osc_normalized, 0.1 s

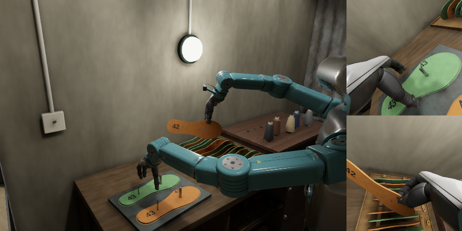R 636 -41 227, -1 32 -95, 63 -74 -25, 0, tips 14 40 124, 23 53 126, 6 54 125. L 697 343 55, 0 -5 -100, -97 26 -2, 88, tips 15 5 124, 24 -98 125, 6 -97 125. Base. Camera 115 996 614, 55 -78 -30, -81 -58 0

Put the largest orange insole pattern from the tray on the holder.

[-0.113, 0.135, 0.014, 0.131, 0.067, -0.143, 0.99, 0.000, 0.000, 0.000, 0.000, 0.000, 0.000, 0.000, 0.000, 0.000, -0.034, -0.053, 0.098, -0.041, -0.057, -0.094, -0.83, 0.000, 0.000, 0.000, 0.000, 0.000, 0.000, 0.000, 0.000, 0.000, 0.000, 0.000, 0.000]
